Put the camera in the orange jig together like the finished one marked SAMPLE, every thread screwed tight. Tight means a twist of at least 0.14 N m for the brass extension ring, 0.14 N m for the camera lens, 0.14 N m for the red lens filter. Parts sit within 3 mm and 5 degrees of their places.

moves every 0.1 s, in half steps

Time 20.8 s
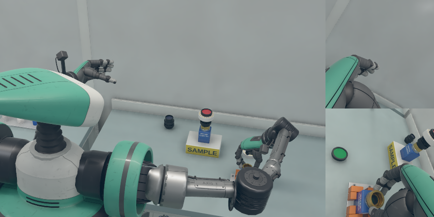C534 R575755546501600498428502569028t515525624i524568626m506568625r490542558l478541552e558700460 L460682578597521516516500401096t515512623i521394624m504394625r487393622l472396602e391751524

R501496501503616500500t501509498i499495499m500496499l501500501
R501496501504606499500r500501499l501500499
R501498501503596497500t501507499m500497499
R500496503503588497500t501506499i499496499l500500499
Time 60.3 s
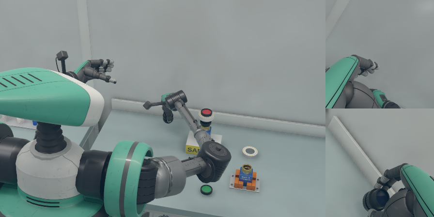C534 R505752617504596527479475594036t515521624i524572626m506572625r490542558l478541553e538715505 L460682578597521516516500401096t515512623i521394624m504394625r487393622l472396602e391751524

R481470390523472490500t501510498i500494499m500495499r499501498l500501498
R495478385515468489500r499501498e568474397
R513478387505464487500
R533476391495464486500t500509499i499495499
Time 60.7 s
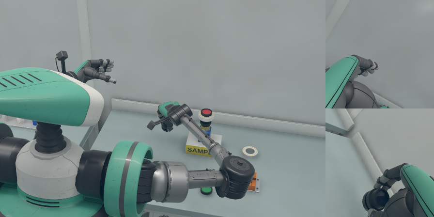C534 R505748595505593537457469584036t515521624i524571625m506572625r490543556l478542551e552711484 L460682578597521516516500401096t515512623i521394624m504394625r487393622l472396602e391751524

R546474396491464484500t500508499i499496499m500496499
R557472402489464483500t500507499m500497499
R564472407489464483500t501506499i499497499r500499501l501500501
R569472412489466483500m500498499r500499502l501499501
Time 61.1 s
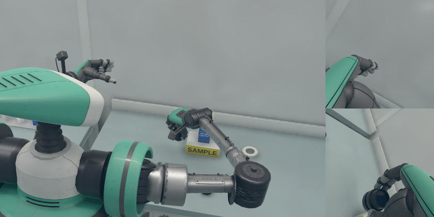C534 R516743575509594534434480573036t515520624i524571625m507571625r490542557l478542552e558700466 L460682578597521516516500401096t515512623i521394624m504394625r487393622l472396602e391751524

R573472414488466481500l501499502
R579472417488466481500t500508499m500497499
R585472424488466481500t500510498i500495499m500496499l500501500
R591472433487466480500t500511498m500495499r500501499l500501499
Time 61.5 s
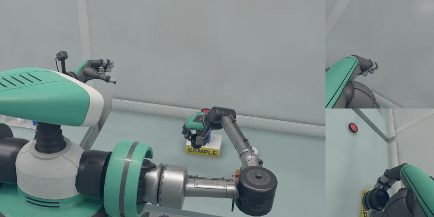C534 R532738559515594530418495557036t515521624i524572625m507572625r490542558l478541553e558692452 L460682578597521516516500401096t515512623i521394624m504394625r487393622l472396602e391751524

R599474448485466481500r500501498l500501498
R606476462485466484500t500510499
R614482477482468489500t500509499m500496499
R618488490478468496500t500508499r500500499
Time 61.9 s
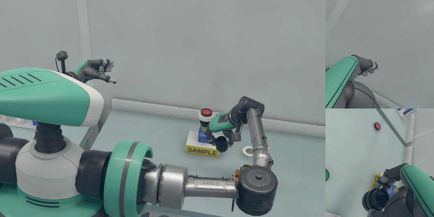C534 R551734552519595525408508539036t515521625i524572625m507572625r490543557l478542551e558691451 L460682578597521516516500401096t515512623i521394624m504394625r487393622l472396602e391751524

R608500491473470506500t500507499i499496500m500497499
R590514486471474513500t500505499i499497500r500500501l501499501
R566524480471478519500m500498499r500499502l501499502
R542522481471478521500t500504499i500498499r500499503l501499503e486518589
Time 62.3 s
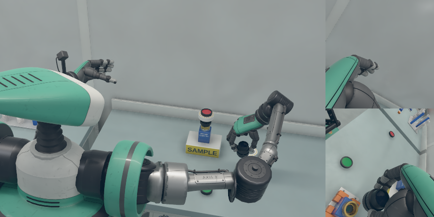C534 R570737549506599508402504518037t515520625i524572626m507572625r490542558l479541553e558697467 L460682578597521516516500401096t515512623i521394624m504394625r487393622l472396602e391751524

R520516487477482516500t500503500i500498500m500499500r500499503l500499503e487508572
R507506496487490509500t500505499m500498500r500499503e491500543
Rt501509498i499496499m500496499r500500501
Rt501508499r500500499l501500499
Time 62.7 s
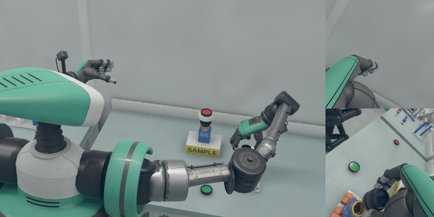C534 R572739547499600500401499511036t515521624i524572625m507572625r490541561l478540555e556698477 L460682579597521516516500401096t515512623i521394624m504394625r487393622l472396602e391751524

Rt501506499m500497499
R501500499t501508499m499496499r500500498l500501498
R506508495501500499500t500509499r500501498
R512516492i500495500m500496499r500501498l500501498
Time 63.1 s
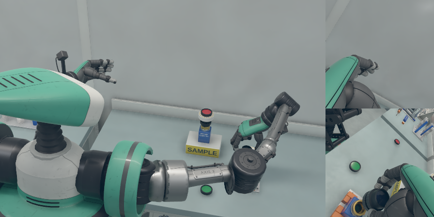C534 R572740547500600501401500511036t515521624i523572625m506572625r490542559l478541553e556698476 L460682578597521516516500401096t515512623i521394624m504394625r487393622l472396602e391751524

R513520491501500499500r500501498
R512520492501500499500t500508499
R507518496t500506499i499497499m500497499
R501512499t501505499m500498499r500499501l500500501
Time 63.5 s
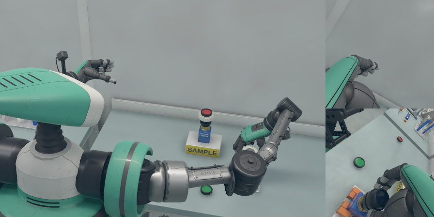C534 R575744546501600501401500511036t515520625i524572626m507572625r490543557l478541552e557699476 L460682578597521516516500401096t515512623i521394624m504394625r487393622l472396602e391751524

R500508500t501504499i500498499r500499503l501499502
R500506500t500503500i500498500m500499500r500499504l501499503
R500506500t500506499i500497500m500498500
R499506499t500509498i499496499m500496499r500500501
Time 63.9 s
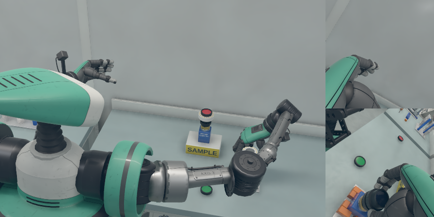C534 R574746546501600501401500511037t515520625i524572626m507572626r490541561l479540555e556699476 L460682578597521516516500401096t515512623i521394624m504394625r487393622l472396602e391751524

Rt500507499m500496499r500500498l500500499
R500502500t500505499m500497499
Rt501507499
Rt501508499m500496499
Rt501510498i500495499r499501498l500501499
Rl500501498
Rr500501498
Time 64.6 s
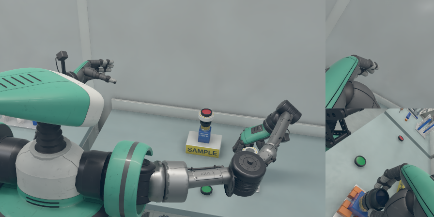C534 R574746546501600502401501511036t515521624i524572625m507572625r490542558l478541553e556700476 L460682578597521516516500401096t515512623i521394624m504394625r487393622l472396602e391751524

R500500500500510500500t500509499
R500500500500528500500
R501500499501558499500
R501500499501590499500
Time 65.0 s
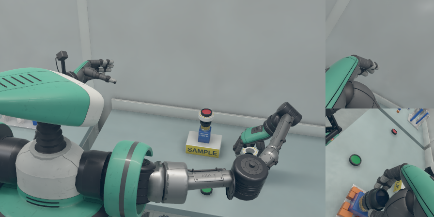C534 R574746546501600501405501530036t515521624i524571625m507571625r490542557l478541552e558699469 L460682578597521516516500401096t515512623i521394624m504394625r487393622l472396602e391751524

R500498497501610499500t501508499i499496500
R499498499503618500500t501506499m500497499
R499498499503616500500r500500501l500500501
R497498500504606499500t501505499i499497499m500498499r500500502
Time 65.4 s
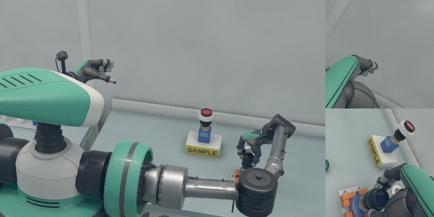C534 R574746545502600499453501588036t515521624i524572626m507572625r490542557l478541552e558690448 L460682578597521516516500401096t515512623i521394624m504394625r487393622l472396602e391751524

R497498500504596499500t501503500r500499503l501499502
R497498500501590499500i500498500r500499503l501499503e490474466
R499498501501588499500t502507499i500497500m499497500
R497498503501588499500t502509498i499496499r499500500l501500500
